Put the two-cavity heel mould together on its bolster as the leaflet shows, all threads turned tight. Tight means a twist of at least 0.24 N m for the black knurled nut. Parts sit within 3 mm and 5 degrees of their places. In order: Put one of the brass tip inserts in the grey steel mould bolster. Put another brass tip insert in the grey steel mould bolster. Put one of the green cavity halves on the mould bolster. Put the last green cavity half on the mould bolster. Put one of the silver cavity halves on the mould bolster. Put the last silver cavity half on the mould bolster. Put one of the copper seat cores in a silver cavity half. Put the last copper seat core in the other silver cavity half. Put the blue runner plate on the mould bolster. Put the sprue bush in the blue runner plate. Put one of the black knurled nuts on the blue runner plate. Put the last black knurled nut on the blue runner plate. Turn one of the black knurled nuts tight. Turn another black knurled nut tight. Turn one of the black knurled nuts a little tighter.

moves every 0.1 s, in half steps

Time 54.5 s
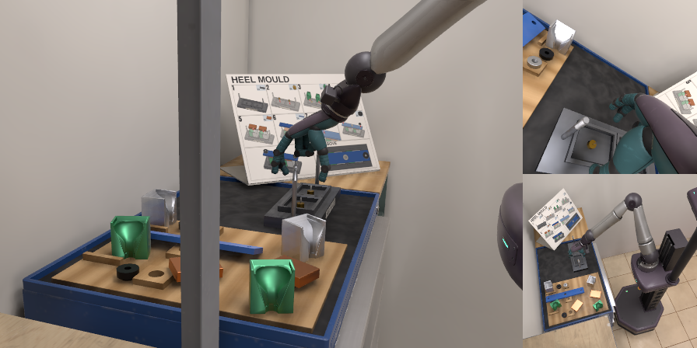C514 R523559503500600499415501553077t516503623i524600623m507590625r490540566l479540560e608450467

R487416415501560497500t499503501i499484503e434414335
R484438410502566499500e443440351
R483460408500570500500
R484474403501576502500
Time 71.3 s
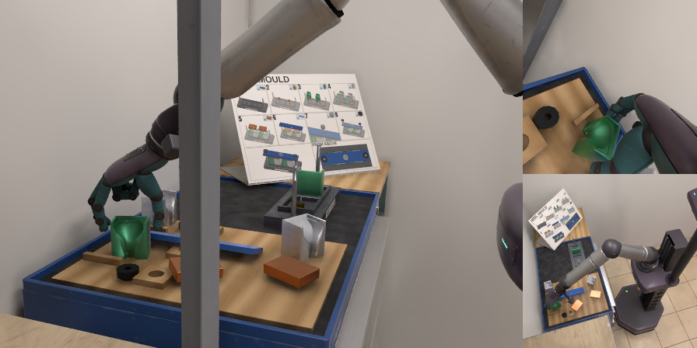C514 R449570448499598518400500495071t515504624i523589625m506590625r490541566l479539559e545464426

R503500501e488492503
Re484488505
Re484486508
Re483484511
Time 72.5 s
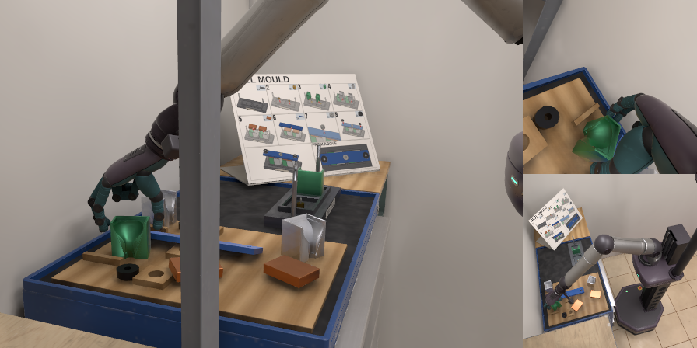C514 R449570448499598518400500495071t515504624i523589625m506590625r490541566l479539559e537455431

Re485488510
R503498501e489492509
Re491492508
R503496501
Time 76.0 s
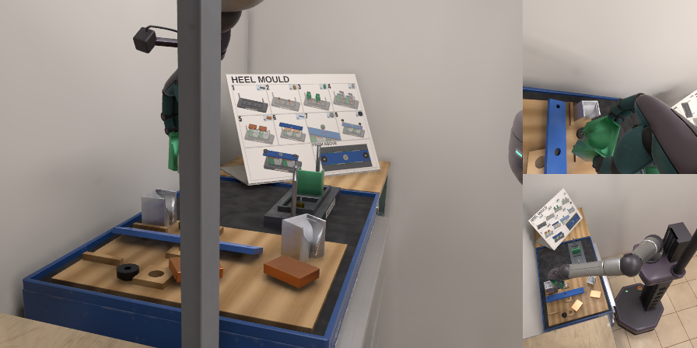C514 R471537465511599506447501585052t515513625i523580625m506580625r490543556l478542551e542448385

R565498551501590494500
R566500550503590493500
R566500550504588492500
R569500550504588495500
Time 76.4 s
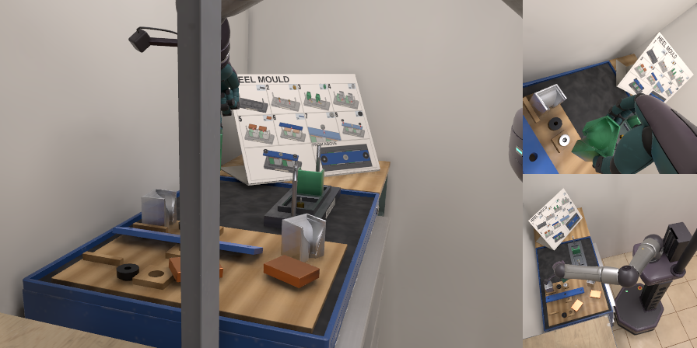C514 R482537473515599499498501600052t515513625i523580625m506580625r490543556l478542551e536461382

R570500552503588498500
R572500551504590502500
R571500549502590503500
R569498550502588503500e472532571
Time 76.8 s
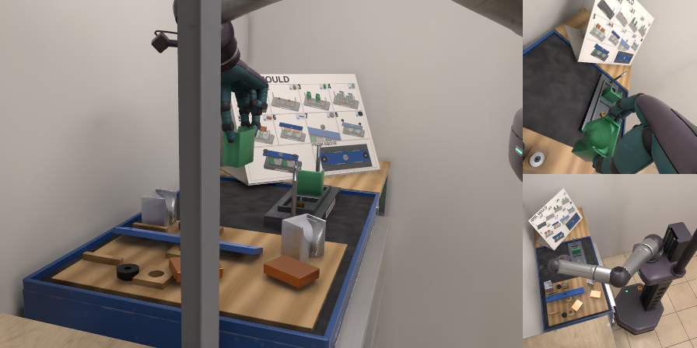C514 R492537480513599494543499590052t515513625i523580625m506580625r490543556l478542551e530468391

R569498550499588503500
R569498550499588503500
R571498549498588501500
R571500549496588501500
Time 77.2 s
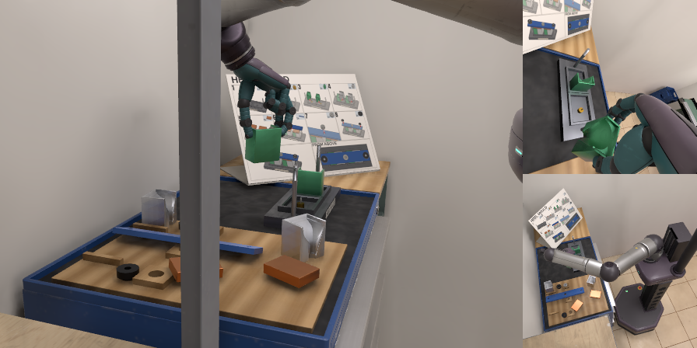C514 R503537488506599490584500555052t515513625i523580625m506580625r490543556l478542551e526471405

R571498549493588500500
R569498550492588498500e500512620
R567504547492586498500e508508617
R562520543493578497500e518490615
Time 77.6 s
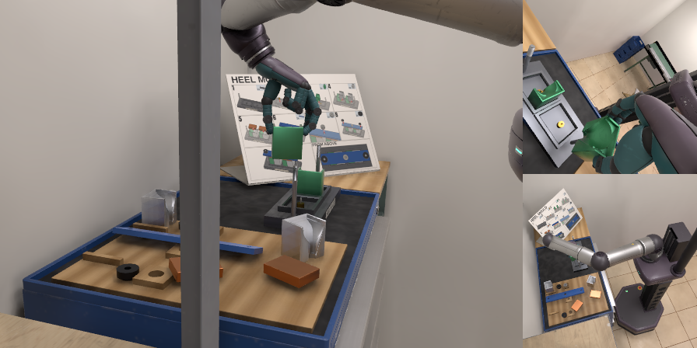C514 R514537497500599485600501504052t515513625i523580625m506580625r490543556l478542551e526473425

R551538534494562499500e523482597
R532558520497538499500
R514572507
R504582499
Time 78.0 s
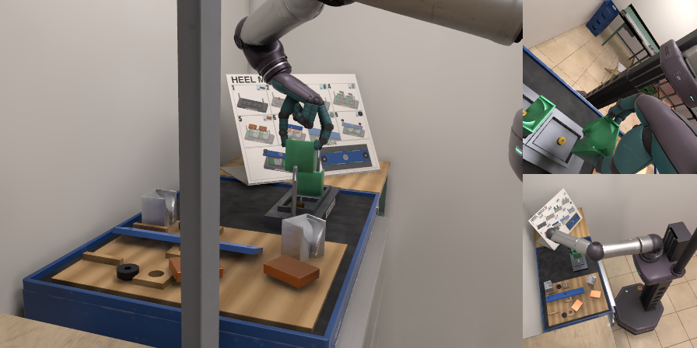C514 R522547502495598483595499470052t515513625i523580625m506580625r490543556l478542551e528473438

R502580499
R502572499
R502556499
R502530499
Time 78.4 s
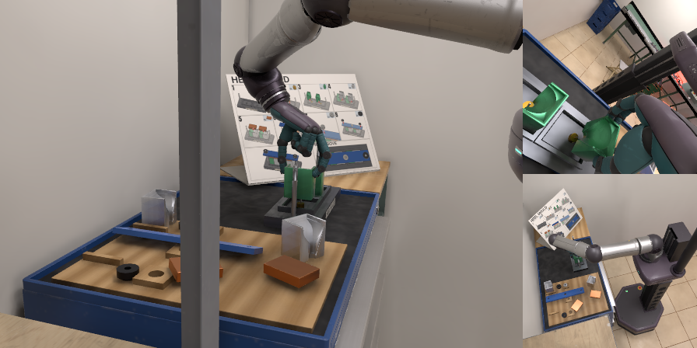C514 R522560502495598483595499470052t515513625i523580625m506580625r490543556l478542551e527479440

hold
hold
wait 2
Rt501534492m500483496
R502498499
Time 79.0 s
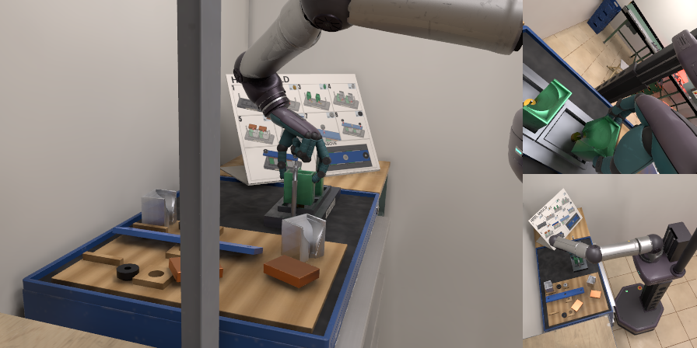C514 R522562502495598483595499470052t515513625i523580625m506580625r490543556l478542551e527480440

hold
hold
R500498493506498498500
R498498489512498497500
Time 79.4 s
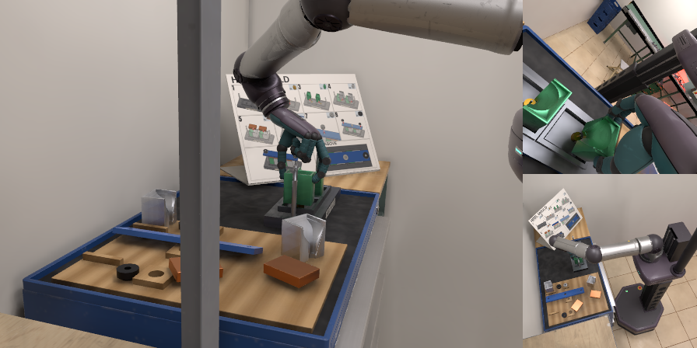C514 R522562502495599484595499470052t514513625i524580625m506580626r490543556l478542551e527480439

R498502489514498496500
R500504493511500495500
R501506494
R501504494
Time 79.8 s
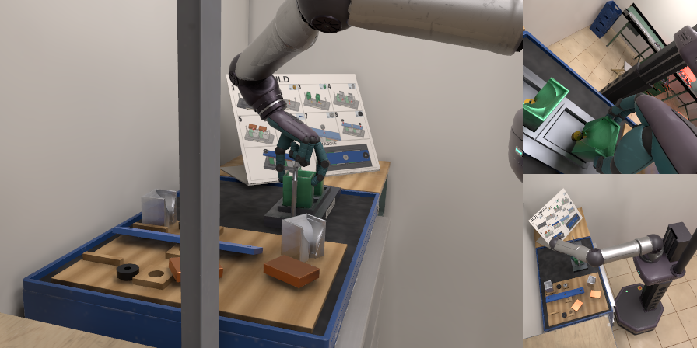C514 R521563501498599490596499470052t514513625i524580625m506580626r490543556l478542551e526481435

R503504498498500501500
R504506502493500504500
R506508508489500505500
R505510511486500504500
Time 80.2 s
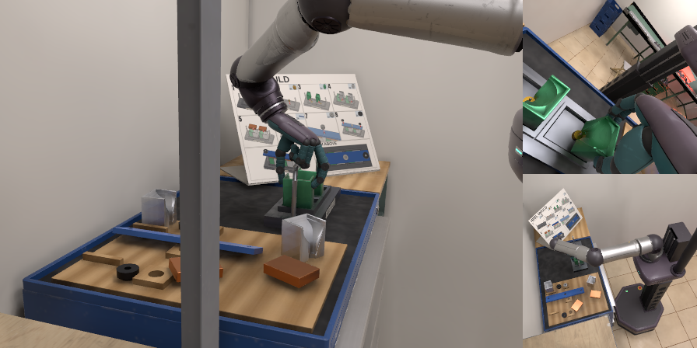C514 R521564501497599488596500470052t514513625i524580625m506580626r490543556l478542551e526481437

R507508510
R504512507494500502500t504534492m500482495
hold
hold
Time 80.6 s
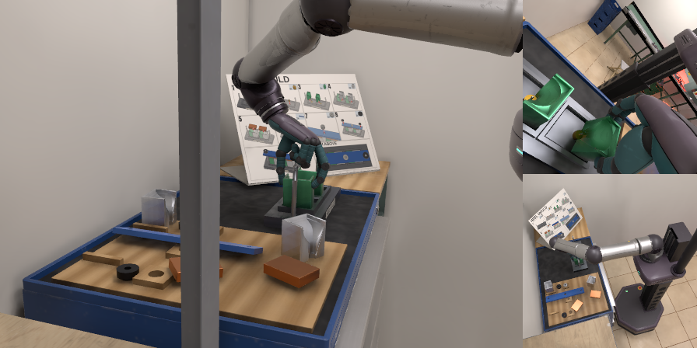C514 R521565501496598483595499470052t513513624i523579625m506580625r490543556l478542551e527482440

hold
Rt506534491m500483495
hold
R505506504
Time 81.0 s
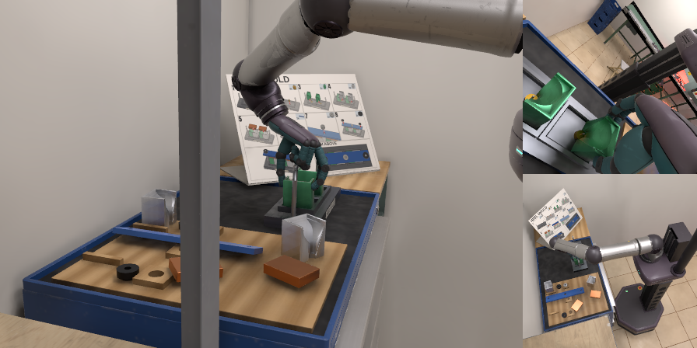C514 R521566502496598483595499470052t516513624i524580625m507580625r490543556l478542551e527483441

R503488501
R503480498
R503472498e498492494
R503472501
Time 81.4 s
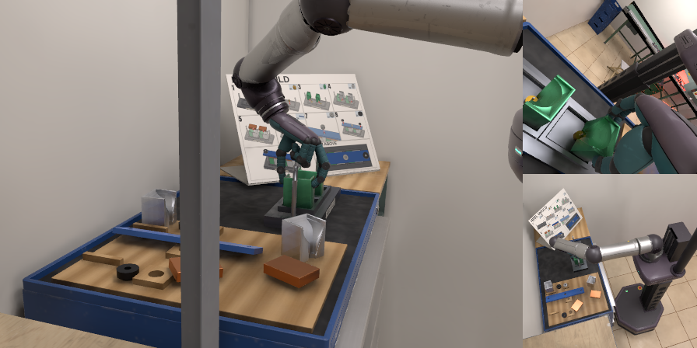C514 R522564502496598483595499470052t516513624i524580625m507579625r490543556l478542551e527481440

R503480501
hold
hold
Rt501534492
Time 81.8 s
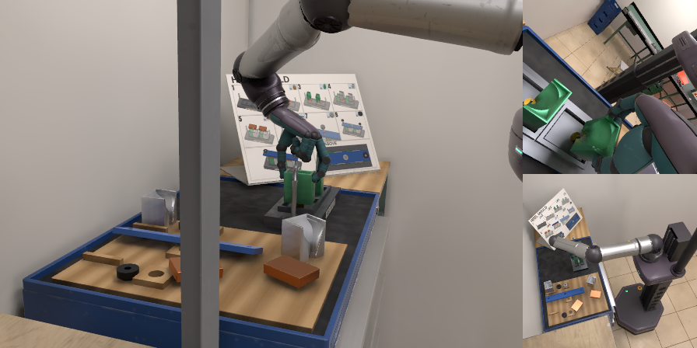C514 R522562502496598483596499470052t517513624i524580625m507579625r490543556l478542551e527480439

hold
R502498499
R501500494506496501500
R501504490510494501500
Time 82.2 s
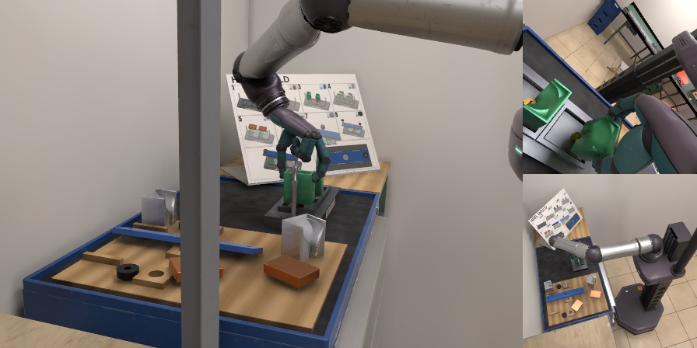C514 R522562502496598483596499471052t516513624i524580625m507579625r490543556l478542551e527480439

R500506488512494500500
R501506490509496499500
R500504493506498498500
R501504494503500501500
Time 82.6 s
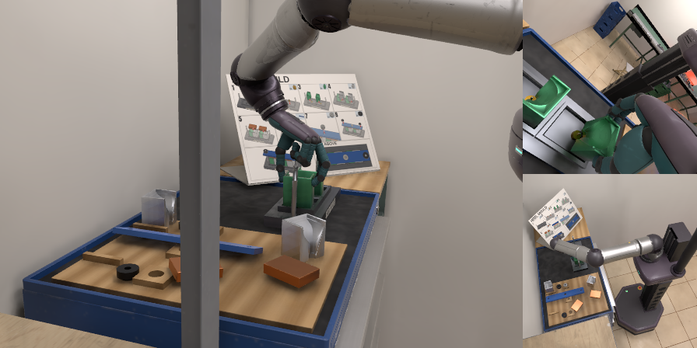C514 R521563500496599489596501474052t516513624i524580625m507579625r490543556l478542551e526480434

R502504499498500501500
R504506502492500503500
R506508508489500505500
R507510510489500505500
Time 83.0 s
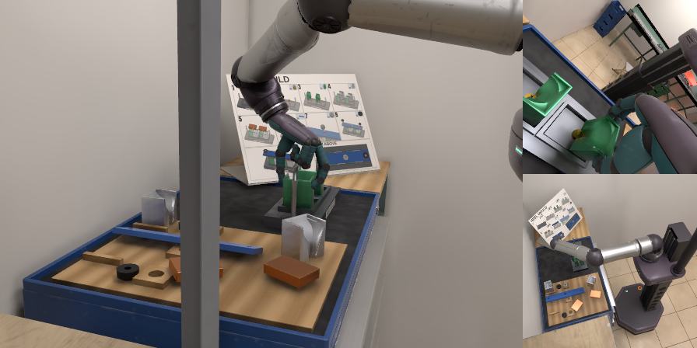C514 R521565501495599486596501474052t516513624i524580625m507579625r490543556l478542551e526481436

R507508510491500504500
R503508505
hold
R503500501498500501500
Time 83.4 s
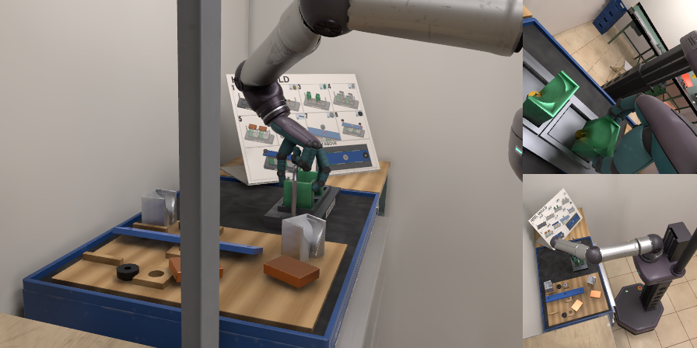C514 R522566502494598482596501473052t516513624i524580625m507579625r490543556l478542551e527482439

hold
hold
R502500499t501526495i499487498m499488497
Rt500509499i500495499m500496499
Rt500499500i500501500m500501500
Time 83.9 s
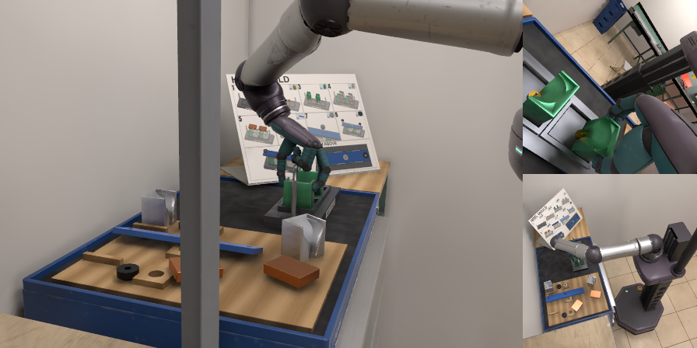C514 R522566502493598481596501473053t516512624i524580625m507580625r490543556l478542551e527482440

Rt500497500i500503500m500503500
Rt500495500i500505500m500505500
Rt499490500i500511500m500511500r500499504l501498504
Rt499493500i500507500m500507500l500499503
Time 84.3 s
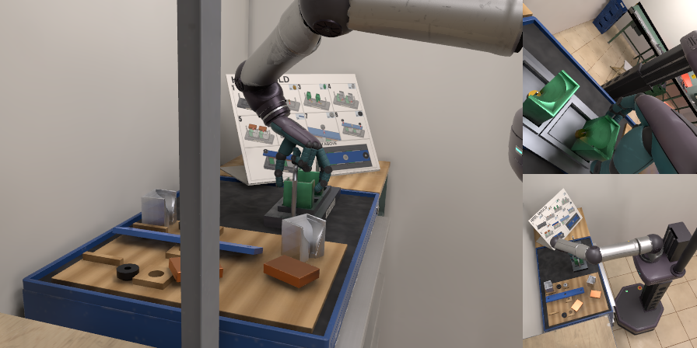C514 R522566502493598481596501473065t516506624i524587625m507586625r490542557l478541552e527482440

Rt499497500r500498507l501498506
R503496501t500501500i500499500r500500504l500500503
R503476501r500500504l500500503
R500454500500498500500t500501500l500500502
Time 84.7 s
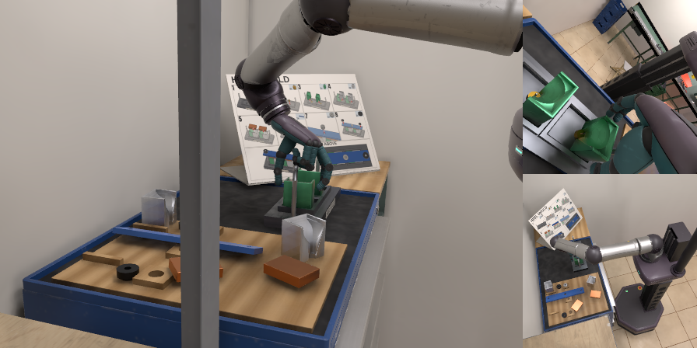C514 R522564502493598481596501473071t515503624i524590625m507590625r490541564l478540557e527481440

R487428494503488501500t500501500r500500502
R466418489506476498500e495466460
R439426483511458498500m499499500r500499501l501500501e491478443
R415446477514444500500e488492434
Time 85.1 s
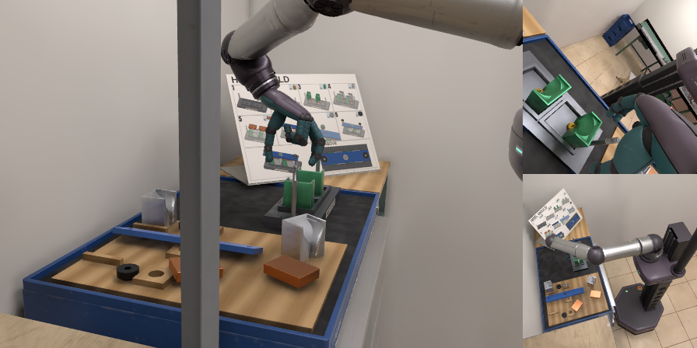C514 R515552500497599484600502490071t515504624i524589625m506590625r490541565l479540559e527475434

R400470472516434502500r500499501
R398486472517430503500
R398496472517430503500
R398498472517428503500l500499500
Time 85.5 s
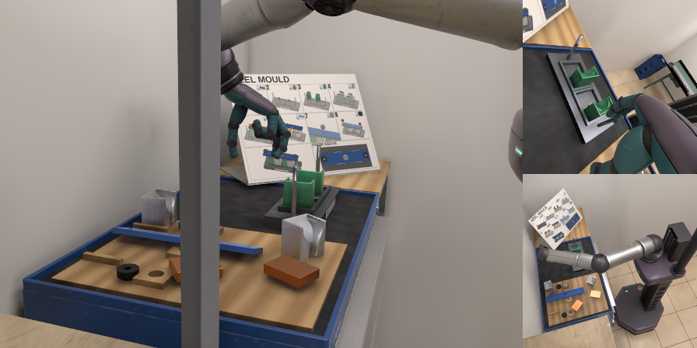C514 R499549496500600492596502527070t515504624i524589625m506589625r490540566l479540559e525476421

R398498472516428506500
R398498472515428509500
R399498473515430512500
R401500474513430513500e501510444
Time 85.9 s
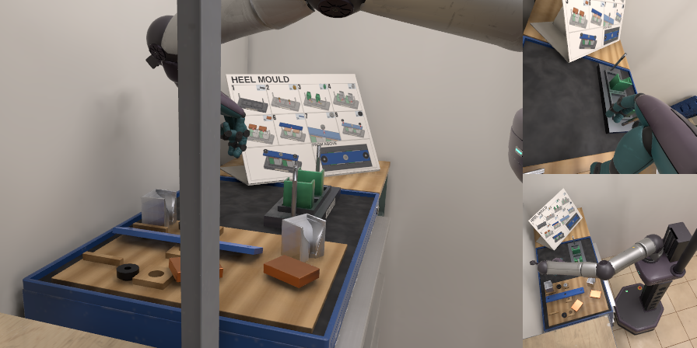C514 R480549491497600501576502565070t515504624i524589625m506589625r490540566l478539559e525477410

R401502474512430514500
R402508476512430514500
R409524478512434514500
R420540481509442513500
